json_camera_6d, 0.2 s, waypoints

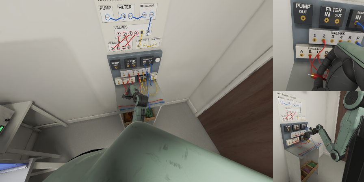R -78 28 799, -48 36 80, 17 -86 49, 0, tips 22 42 128, 25 66 130, 9 54 76, -14 51 68. Base. Head -65 52. Camera 1625, 0 -62 -79
{"arm": {"position": [-0.078, 0.028, 0.799], "rotation": [-0.859, -0.371, -0.353, 0.169, -0.856, 0.489], "gripper": 0.000, "thumb": [0.022, 0.042, 0.128], "index": [0.025, 0.066, 0.130], "middle": [0.009, 0.054, 0.076], "ring": [-0.014, 0.051, 0.068]}, "base": [0.000, 0.000, 0.000], "head": [-1.142, 0.907]}

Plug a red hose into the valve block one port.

{"arm": {"position": [-0.083, -0.004, 0.799], "rotation": [-0.772, -0.566, -0.288, 0.418, -0.795, 0.440], "gripper": 0.000, "thumb": [0.024, 0.056, 0.121], "index": [0.028, 0.053, 0.122], "middle": [0.008, 0.054, 0.076], "ring": [-0.014, 0.051, 0.068]}, "base": [0.000, 0.000, 0.000], "head": [-1.141, 0.907]}
